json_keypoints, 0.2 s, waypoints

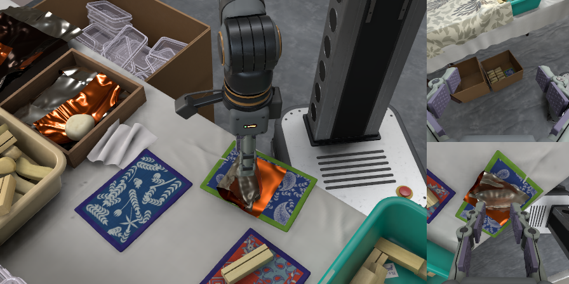R 362 -391 824, 0 0 -100, -100 3 0, 37. L 478 321 909, 40 -80 -44, -91 -39 -12, 106. Camera 801 -468 1443, -61 4 -79, 10 99 -3
{"right": {"points": [361.8, -391.0, 944.4, 390.4, -392.0, 824.5, 333.4, -390.3, 824.4]}, "left": {"points": [430.1, 417.6, 961.7, 420.9, 296.6, 901.2, 535.9, 345.8, 916.8]}}

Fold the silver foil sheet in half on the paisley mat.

{"right": {"points": [356.8, -395.4, 940.9, 373.8, -396.2, 821.0, 340.6, -395.2, 820.9]}, "left": {"points": [430.4, 417.6, 961.7, 421.2, 296.7, 901.1, 536.2, 345.9, 916.7]}}
